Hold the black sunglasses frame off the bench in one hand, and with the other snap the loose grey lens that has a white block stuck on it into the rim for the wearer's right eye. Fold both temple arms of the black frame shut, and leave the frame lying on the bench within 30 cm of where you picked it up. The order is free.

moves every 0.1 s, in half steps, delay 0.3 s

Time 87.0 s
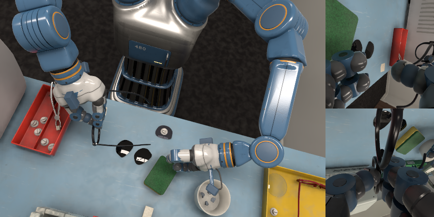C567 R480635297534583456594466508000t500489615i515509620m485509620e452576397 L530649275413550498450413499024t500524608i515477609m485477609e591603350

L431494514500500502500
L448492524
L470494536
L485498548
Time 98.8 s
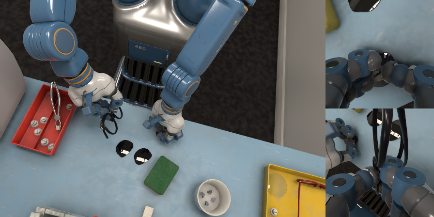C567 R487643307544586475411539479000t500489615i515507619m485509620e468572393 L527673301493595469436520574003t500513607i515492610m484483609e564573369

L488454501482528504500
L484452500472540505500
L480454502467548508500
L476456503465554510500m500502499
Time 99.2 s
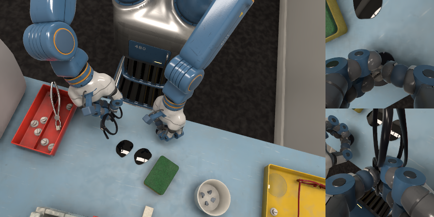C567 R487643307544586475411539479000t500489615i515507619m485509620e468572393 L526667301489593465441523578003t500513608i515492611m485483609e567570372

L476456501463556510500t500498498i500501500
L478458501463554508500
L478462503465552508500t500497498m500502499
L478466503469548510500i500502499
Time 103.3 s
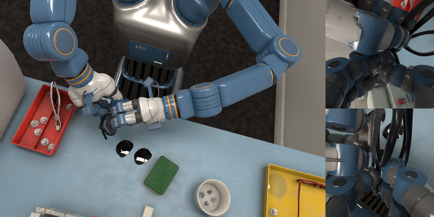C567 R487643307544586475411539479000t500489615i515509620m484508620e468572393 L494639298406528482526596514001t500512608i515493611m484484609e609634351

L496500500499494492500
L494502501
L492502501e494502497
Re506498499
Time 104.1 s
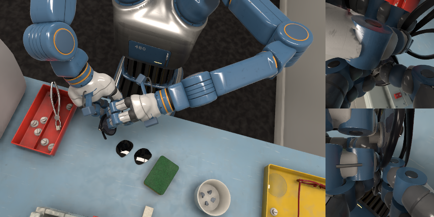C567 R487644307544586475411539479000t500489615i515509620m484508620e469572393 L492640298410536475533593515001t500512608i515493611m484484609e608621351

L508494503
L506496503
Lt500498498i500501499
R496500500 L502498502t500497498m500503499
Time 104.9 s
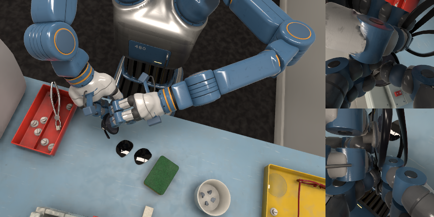C567 R488643307544586476411539478000t500489615i515508620m485509620e469572393 L494639299410536475533593515001t500512608i515494611m485484610e609621352

Lt500502500i500498501m500498500
Lt500502500i500497502m500497500
Lt500503500i500496500m500496500
Ri501492496m499486492 Lt500507499i500490500m500494500
Lt500509499i500487498m500492500
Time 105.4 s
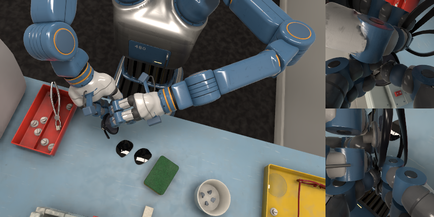C567 R487643307544586476411539478000t500489615i515508620m485509620e469572393 L494639299410536475533593515002t500513609i515493611m484483610e609621352

Li500490499m500495500
Li500492499m500499500
Lt500502500m500502500
hold
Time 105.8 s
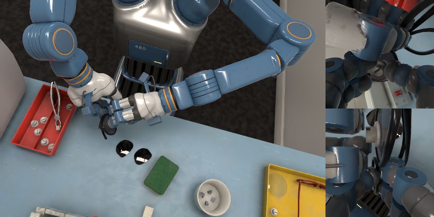C567 R487644307544586475411539479000t500489615i515509620m485509620e469572393 L494639299410536475533593515013t500519608i515486610m484478610e609621352

hold
L502496502
L509494505
L519488508
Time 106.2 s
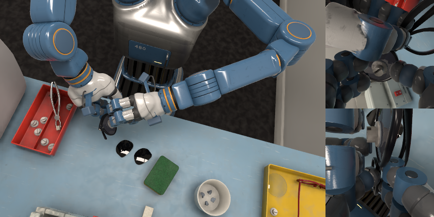C567 R487643307544586475411539479000t500489615i515509620m484508620e469572393 L494639299410536475533593515022t500523608i515479609m484478610e609621352

L530480513
L538474518
L542470517
L536474516
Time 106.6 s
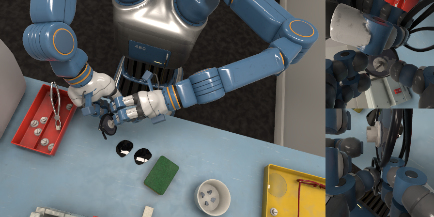C567 R487644307544586475411539479000t500489615i515509620m484508620e469572393 L497637300410536475533593515022t500523608i515479609m484478609e611620353

L525482511
L511492507
hold
L500500500
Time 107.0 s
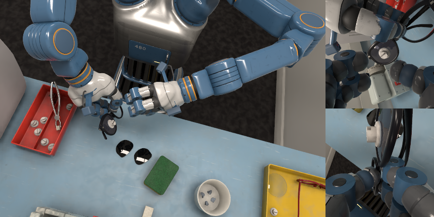C567 R487643307544586475411539479000t500489615i515509620m484508620e469572393 L505631303410536474533593515022t500523608i515479609m484478609e618618359

hold
L502498500
R500500502500504498500 L506496501
R498502502501508494500 L514494502
R496504502505514487500 L529490505
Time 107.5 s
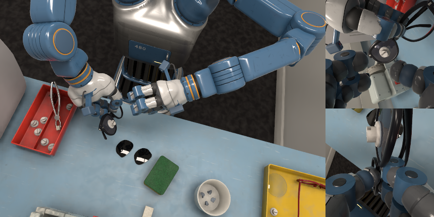C567 R487644307544586475411539479000t500489615i515509620m484508620e469572393 L506631303410536475533593515022t500523608i515479609m484478609e619618359

R496508502506520483500 L543484505
R494512503508526479500 L555480508e533518524
R493514505509532475500 L565478509
R491516505509534473500 L571476508
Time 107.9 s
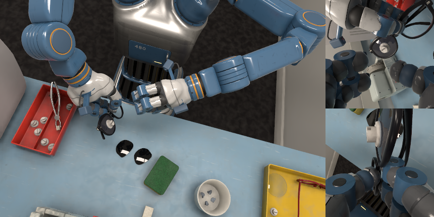C567 R487644307547585474412544485000t500489615i515509620m484508620e468572394 L510630304410536475533593515022t500523608i515479609m484478609e622618361

R491516507509534471500 L572474510
R491516505511536471500 L571474508
R491514505511536471500 L569476508
R493516505511534471500i501490495m500487493 L559480507
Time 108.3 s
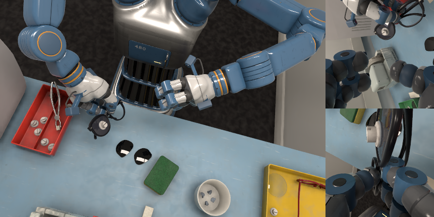C567 R485647308555577468420560507000t500489615i515509620m484508620e463572395 L523625305410536474533593515022t500523608i515479609m484478609e630622368

R493516507511534473500 L547482505
R491516505511536473500 L532488502
R491516505509536471500 L520492502
R491516505509536471500 L508496503
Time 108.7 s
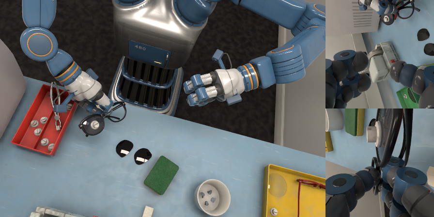C567 R483651309561567458441574532000t500489615i515509620m485509620e458573396 L538620307410536474533593515022t500523608i515479609m484478609e637624375

R493516505511534473500
R494516505509532475500
R494518505507530477500
R494520505506522481500
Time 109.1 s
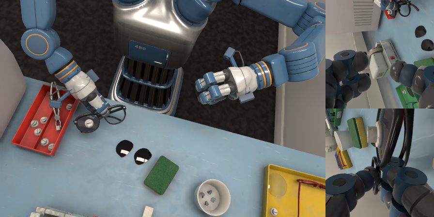C567 R481655310562557446469581550000t500489615i515509620m485508620e453574398 L543618307410536475533593515022t500523608i515479609m484478609e638624378

R496522504505516487500
R498522502503510492500
R498522502
R500520500
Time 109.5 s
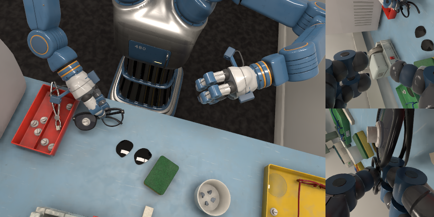C567 R480659310558551437495580560000t500489615i515509620m485508620e449576399 L543618308410536475534593515022t500523608i515479609m484478609e638624378

R500516500
R500510500
R500506502
R500504502
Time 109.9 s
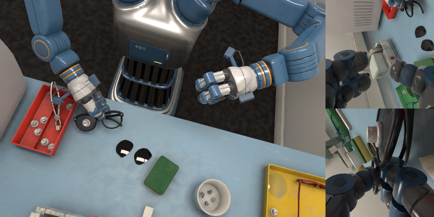C567 R480664311557550435501579561000t500489615i515509620m485508620e448578397 L543618308410536475534593515022t500523608i515479609m484478609e638624378

hold
hold
hold
Rt500506496i501495497m500494497
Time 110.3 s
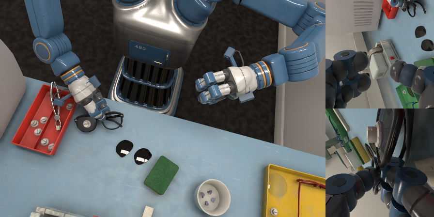C567 R480666311557549435501579561000t500489615i515509620m485508620e448579396 L543618308410536475534593515022t500523608i515479609m484478609e638624378

Rt500501500i500501500m500501500
Rt500499500i500501499m500501499
Rt500499500i500502497m500502497
Rt500498499i500503498m500503498
Ri500501496m500504498
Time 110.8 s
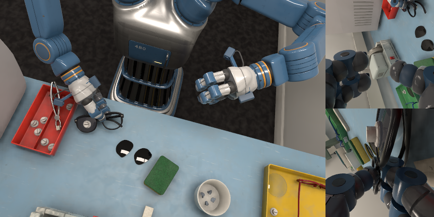C567 R480666311557550435500579561000t500488616i515509620m485509620e448579396 L543618308410536475534593515022t500523608i515479609m484478609e638624378

Ri500507499m500506497
Ri500507499m500505498
R500498502i500506499m500503499
R498496504i501505499m500501500
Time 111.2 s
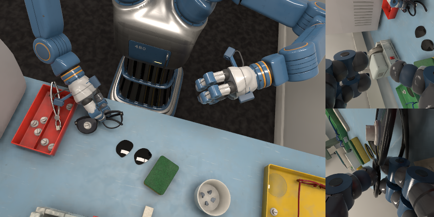C567 R480666311557550435500579561002t500486615i515510618m485511618e448579396 L543618308410536475533593515022t500523608i515479609m484478609e638624378

R497494508
R493492513i500500501
R492488517i500498501m500499500
R490486521
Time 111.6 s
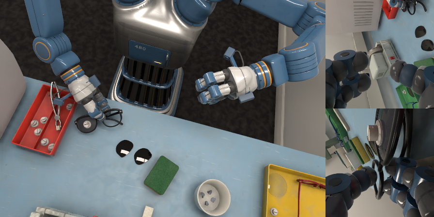C567 R480665311557550435500579561007t500485615i515516616m485515617e448579396 L543618307410536475533593515022t500523608i515479609m484478609e638624378

R489484523
R489482523t500499501m500500501
R489476525
R487464530m500501500
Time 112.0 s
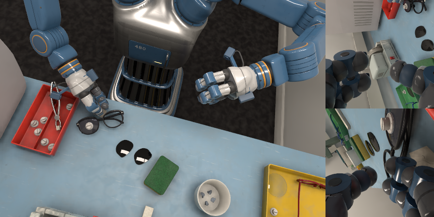C567 R478663315557550435500580561006t500485615i515515617m485514617e447577399 L543618308410536475533593515022t500523608i515479609m484478609e638624378

R486448532
R486432534t500499500
R486422536
R486420538
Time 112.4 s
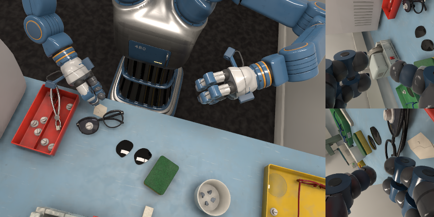C567 R475656321557550435501579561007t500484616i515514617m485514617e447572406 L543618307410536475533593515022t500523608i515479609m484478609e638624378

R484424536
R488432532
R491446525
R494464517
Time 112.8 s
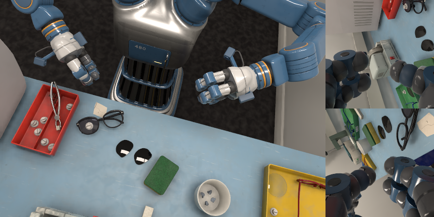C567 R471640329557550434501580561008t500484616i515514617m485515617e449564421 L543618308410536475533593515022t500523608i515479609m484478609e638624378

R495480509
R498492502
hold
hold
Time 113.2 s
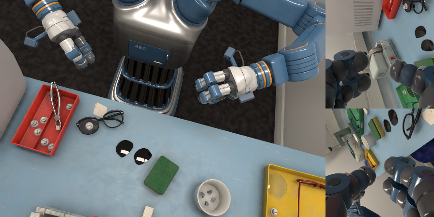C567 R470630334557550435500580561008t500484616i515514617m485515617e451560432 L543618308410536475533593515022t500523608i515479609m484478609e638624378

hold
hold
hold
hold
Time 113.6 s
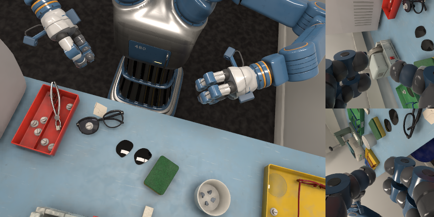C567 R470629334557550435500579561008t500484616i515514617m485515617e452560433 L543618308410536475533593515022t500523608i515479609m484478609e638624378

hold
hold
hold
hold
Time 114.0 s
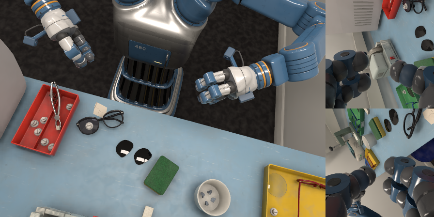C567 R469629334557550435500579561008t500484616i515514617m485515617e452560433 L543618308410536475534593515022t500523608i515479609m484478609e638624378

done
